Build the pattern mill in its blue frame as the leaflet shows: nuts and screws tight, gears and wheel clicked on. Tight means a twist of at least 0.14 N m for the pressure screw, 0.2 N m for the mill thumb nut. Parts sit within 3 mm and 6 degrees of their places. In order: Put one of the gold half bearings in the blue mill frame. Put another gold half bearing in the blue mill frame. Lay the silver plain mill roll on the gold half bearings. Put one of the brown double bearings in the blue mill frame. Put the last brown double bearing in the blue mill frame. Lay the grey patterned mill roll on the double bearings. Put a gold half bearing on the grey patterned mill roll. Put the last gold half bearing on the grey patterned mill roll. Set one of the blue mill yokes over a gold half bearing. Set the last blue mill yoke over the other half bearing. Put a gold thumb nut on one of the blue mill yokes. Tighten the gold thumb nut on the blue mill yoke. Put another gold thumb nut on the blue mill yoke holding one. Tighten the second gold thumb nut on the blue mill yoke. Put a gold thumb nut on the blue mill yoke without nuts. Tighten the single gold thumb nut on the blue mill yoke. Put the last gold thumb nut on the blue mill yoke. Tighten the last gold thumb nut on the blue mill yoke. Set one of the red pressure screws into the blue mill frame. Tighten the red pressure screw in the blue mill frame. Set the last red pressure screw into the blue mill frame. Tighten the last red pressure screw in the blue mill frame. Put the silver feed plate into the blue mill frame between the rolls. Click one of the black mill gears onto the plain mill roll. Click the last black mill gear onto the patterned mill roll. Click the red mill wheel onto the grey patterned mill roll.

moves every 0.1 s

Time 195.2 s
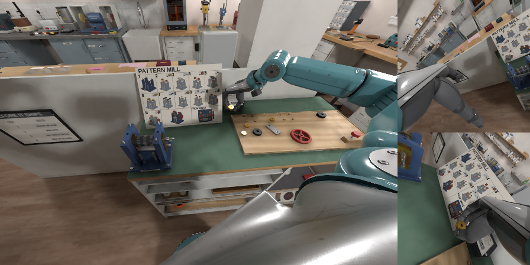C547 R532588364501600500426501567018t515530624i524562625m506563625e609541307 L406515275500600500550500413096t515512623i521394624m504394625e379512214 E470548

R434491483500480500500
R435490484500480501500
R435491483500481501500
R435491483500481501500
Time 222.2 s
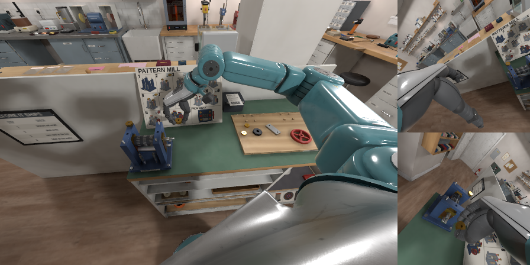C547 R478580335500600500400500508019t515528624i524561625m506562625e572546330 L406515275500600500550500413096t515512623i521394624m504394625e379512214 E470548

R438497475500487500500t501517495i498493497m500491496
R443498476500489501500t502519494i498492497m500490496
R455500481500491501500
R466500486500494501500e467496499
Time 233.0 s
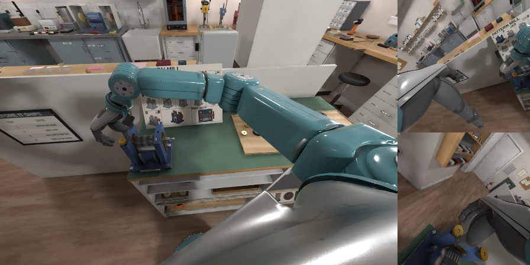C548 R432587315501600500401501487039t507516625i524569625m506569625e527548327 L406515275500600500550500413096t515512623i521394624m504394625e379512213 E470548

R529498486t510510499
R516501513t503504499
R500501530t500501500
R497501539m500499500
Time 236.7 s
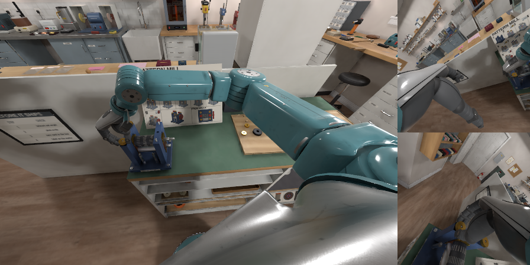C547 R435587317500600500400500510017t513528624i524559625m508561625e530547329 L406515275500600500550500413096t515512623i521394624m504394625e379512214 E470548

R500500499500515500500
R500500499500514500500
R500500499500514500500
R499500499500515500500t509531488
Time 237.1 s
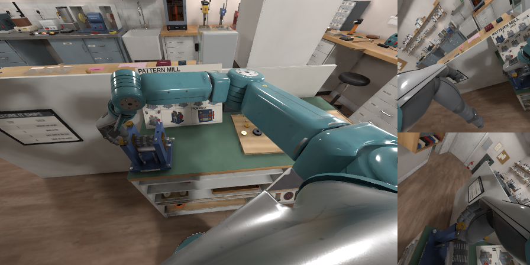C547 R435587317500600500405500530017t514529624i523557625m509562625e529546329 L406515275500600500550500413096t515512623i521394624m504394625e379512214 E470548

R500500500500515499500i498488495
R500499501500514499500t507529489i498490496m497483492
R500500501500514500500t507531488i498489496m496481491
R501500501500515500500e493496498
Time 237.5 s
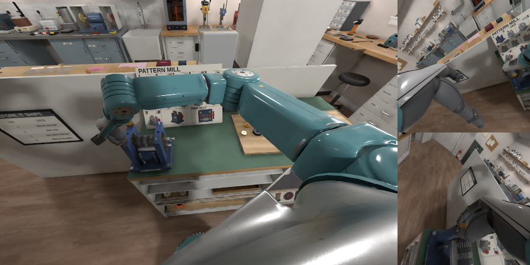C547 R434587316499600499412500548005t522538622i523552623m506563626e526546328 L406515275500600500550500413096t515512623i521394624m504394625e379512214 E470548

R502500503500515499500t501529488i498491497m498477489
R504500505501511499500t496517492i498492497m500480491
R505500503500507499500i498489495m502482492
R505500503500506499500i498488495
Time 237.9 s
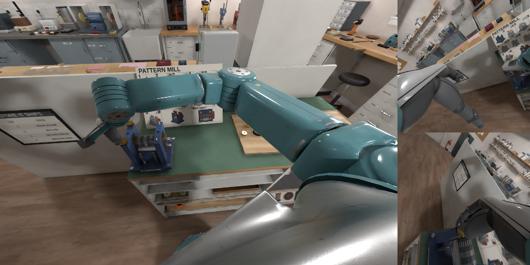C547 R434587316499600499420500560000t524547619i523554624m504560626e524545327 L406515275500600500550500413096t515512623i521394624m504394625e379512214 E470548

R505500503500506499500t495514493i498487494m500481491
R506501502500505499500i497486494m501481491
R506501502500506499500
R505501502500510499500t495515493
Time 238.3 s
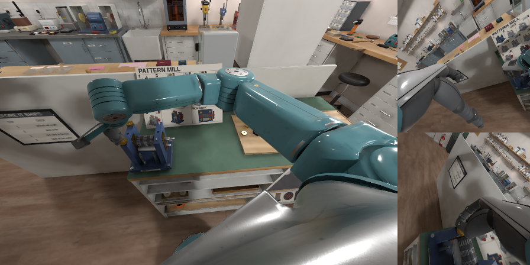C547 R434586316499600500425500566000t525547619i525555625m502559626e522545326 L406515275500600500550500413096t515512623i521394624m504394625e379512214 E470548

R505501501500513499500m503481491
R505501501500515499500
R505502501500515499500t494516492i496485494
R505502501500515499500
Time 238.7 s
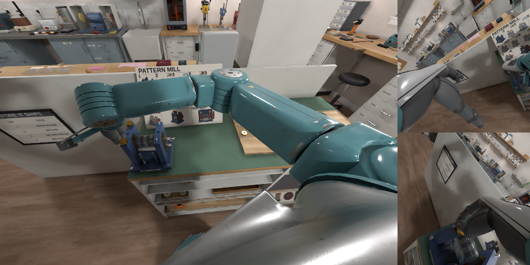C547 R434586317499600500440499580000t525547620i526554625m500559626e519545324 L406515275500600500550500413096t515512623i521394624m504394625e379512214 E470548

R505502500500513498500
R505502500500508498500
Rt494517492
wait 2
R501500500500500500500t494517491i494485493m506481491
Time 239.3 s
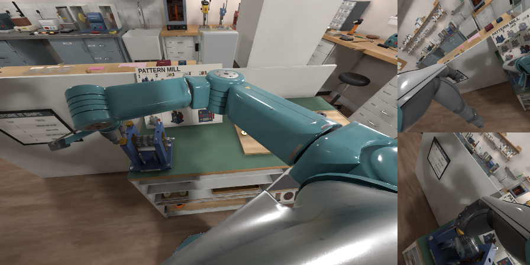C547 R434586317499600500448499585000t526547620i526554625m499559626e516545323 L406515275500600500550500413096t515512623i521394624m504394625e379512214 E470548

hold
hold
R502500499i495484493
R501500500500500500500
hold
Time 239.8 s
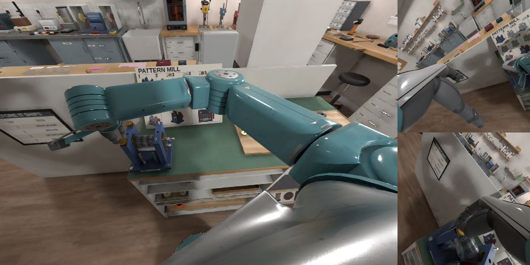C548 R433586317499600501448499585000t525546620i524554625m500557626e515545323 L406515275500600500550500413096t515512623i521394624m504394625e379512213 E470548

R501500499t494518491
Rt494516491i496485493m505483491
hold
Rt496515491i496485494
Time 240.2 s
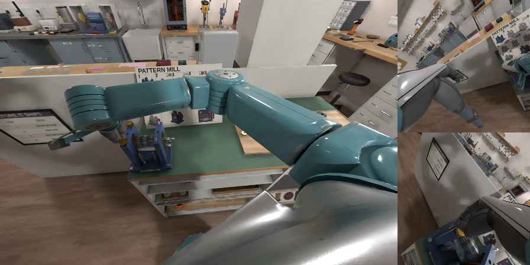C548 R433586318498600501448498585000t525547619i523554625m503556626e515545323 L406515275500600500550500413096t515512623i521394624m504394625e379512213 E470548

R503501497t495510494i498489496m502485492
R506502496499500498500t493494499i501502499m502497496
R507502496t491477503i502517502m501511499
Rt490472505i501518502m500514500
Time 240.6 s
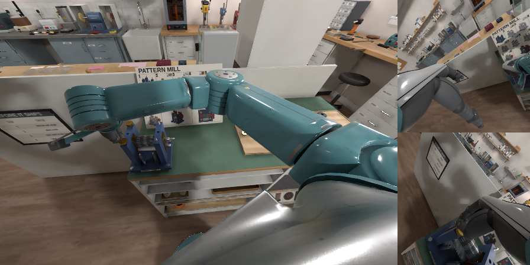C548 R434586317499600501448499586000t525547616i523560626m507560625e516545323 L406515275500600500550500413096t515512623i521394624m504394625e379512213 E470548

Rt488470507i501514501m500513500
Rt488474505i500505499m500506500
Rt496492502i500501499m500501500
Rt501502500i500499499
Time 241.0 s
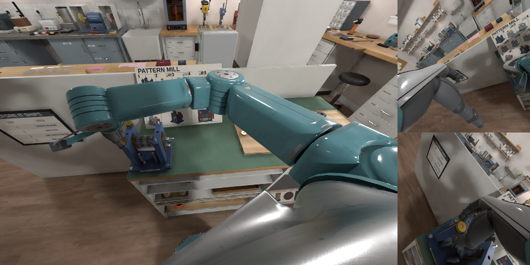C548 R434587317500600500448500586043t513515624i524573626m507572625e516545323 L406515275500600500550500413096t515512623i521394624m504394625e379512213 E470548

Rt502506500
Rt502505500
Rt501503500
hold
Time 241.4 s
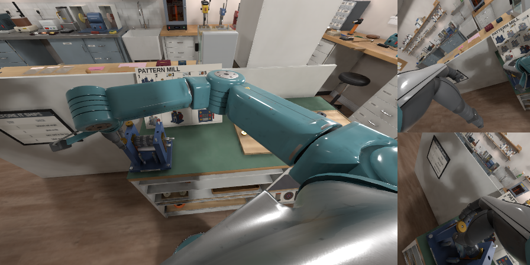C547 R434587317500600500448500585035t515521624i524572626m507571625e516545323 L406515275500600500550500413096t515512623i521394624m504394625e379512214 E470548

Rt500502501i500499500
hold
Rt500501500
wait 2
R500500500499492500500m500499500
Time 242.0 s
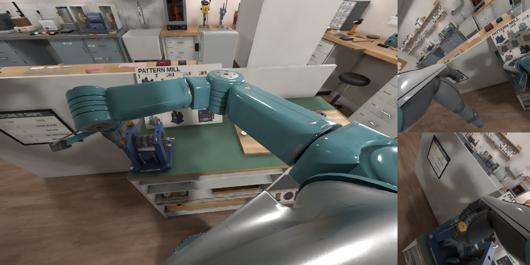C547 R434587317500600500447500585033t515523624i524571626m507571625e516545323 L406515275500600500550500413096t515512623i521394624m504394625e379512214 E470548

R500500500499484500500
R501500500500481500500
R501500500500481500500
R500500500500481500500
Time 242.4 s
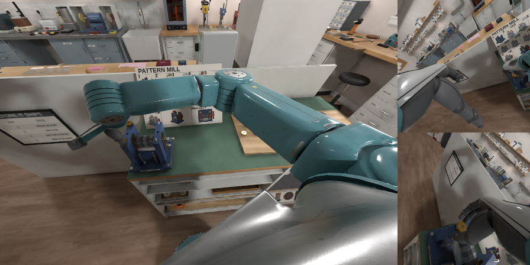C547 R435587317501600500426500568033t515523624i524571626m507570625e521546326 L406515275500600500550500413096t515512623i521394624m504394625e379512214 E470548

R500500501500481501500
R501500501500481501500
R501500500500481500500e512498505
R500500500500481500500
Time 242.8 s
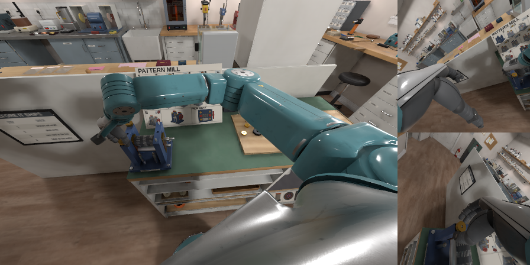C547 R435587317500600500410500545033t515523624i524571626m507570625e526546328 L406515275500600500550500413096t515512623i521394624m504394625e379512214 E470548

R500499500499481500500
R500500501499481500500
R500500501500481500500
R500500500500481500500
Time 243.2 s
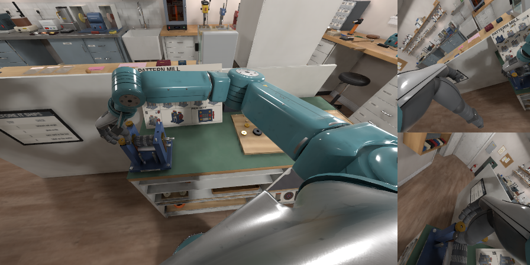C547 R435586317500600500402500518033t515523624i524571626m507570625e529546329 L406514275500600500550500413096t515512623i521394624m504394625e379512214 E470548

R501500500500481500500
R501500500500482500500
R500500500500483500500
R500501500500487500500
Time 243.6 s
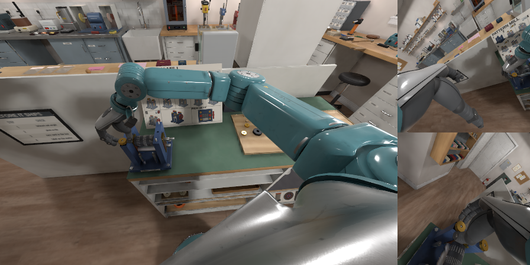C547 R435586317500600500400500493033t515523624i524571626m507570625e530547329 L406514275500600500550500413096t515512623i521394624m504394625e379512214 E470548

R500501500499491500500
R500500500
R500499500500499500500
hold
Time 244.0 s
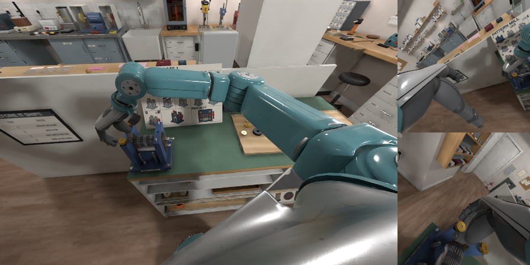C547 R435586317500600499401500487033t515523624i524571626m507570625e529548329 L406514275500600500550500413096t515512623i521394624m504394625e379512214 E470548

hold
hold
Rt500504500i500493500m500495500
hold
Rt500504500i500493499m500495500
